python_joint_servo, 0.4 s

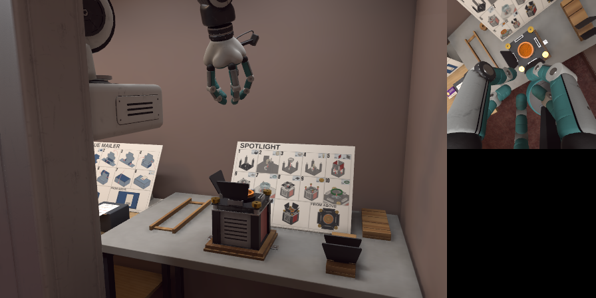R joints 24 -4 139 22 25 136, 458 -135 1246, 40 0 -92, -92 -3 -40, 33, tips 0 -25 146, 24 -7 146, 14 20 147, -14 20 147, -23 -8 146. Torso joints 911. Base. Camera -399 -443 1262, 92 36 -17, 36 -93 -1
arm.servo_j([0.424, -0.077, 2.426, 0.381, 0.445, 2.374])
arm.gripper.move(0.033)
arm.move_thumb(0.000, -0.025, 0.146)
arm.move_index(0.024, -0.007, 0.146)
arm.move_middle(0.014, 0.020, 0.147)
arm.move_ring(-0.014, 0.020, 0.147)
arm.move_little(-0.023, -0.008, 0.146)
torso.move(0.911)
base.move(0.000, 0.000, 0.000)

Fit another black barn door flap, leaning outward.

arm.servo_j([0.484, 0.035, 2.397, 0.480, 0.392, 2.215])
arm.gripper.move(0.037)
arm.move_thumb(0.000, -0.027, 0.146)
arm.move_index(0.026, -0.008, 0.146)
arm.move_middle(0.015, 0.021, 0.147)
arm.move_ring(-0.015, 0.022, 0.147)
arm.move_little(-0.025, -0.009, 0.146)
